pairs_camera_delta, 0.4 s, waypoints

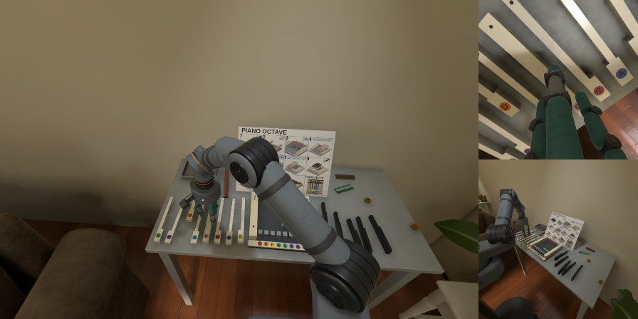R -115 225 859, 0 75 66, 100 5 -6, 47. Base. Camera 799, 0 -75 -67

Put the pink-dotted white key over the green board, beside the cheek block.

position x=-2 y=+25 z=+22 rotation rx=+0.1 ry=-0.2 rz=+0.0 | base forward=+0 left=+0 turn_left=+0.0
